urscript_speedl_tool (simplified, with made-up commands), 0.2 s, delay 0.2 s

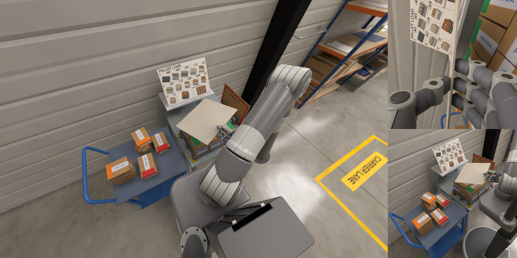R 172 706 484, -64 22 73, 24 97 -8, 0, tips 0 -12 175, 30 9 178, 0 9 177, -30 7 177. Base. Camera 1079, 0 82 57, 100 0 0

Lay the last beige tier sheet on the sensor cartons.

speedl(in_tool([-0.045, 0.143, -0.012, 0.15, 0.55, 0.28]), a=5)
rq_move(254)
set_thumb([0.000, 0.000, 0.000])
set_index([0.000, 0.000, 0.000])
set_middle([0.000, 0.000, 0.000])
set_ring([0.000, 0.000, 0.000])
set_base([0.000, 0.000, 0.00])
